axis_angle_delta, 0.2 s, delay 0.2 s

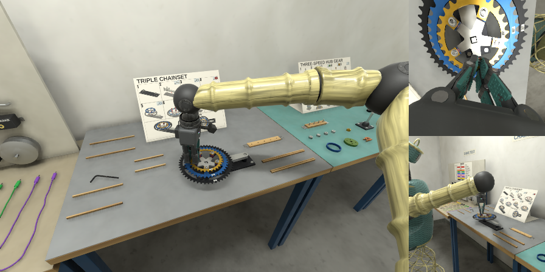R 610 77 935, 0 0 -100, -99 13 -1, 8. Base. Camera 138 5 1383, 81 5 -59, 6 -100 0

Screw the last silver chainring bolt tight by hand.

position: 0.8 -0.5 -0.2; rotation: 0.00 -0.01 -1.00 50.6; gripper: 0.0
base: 0.0 0.0 0.0
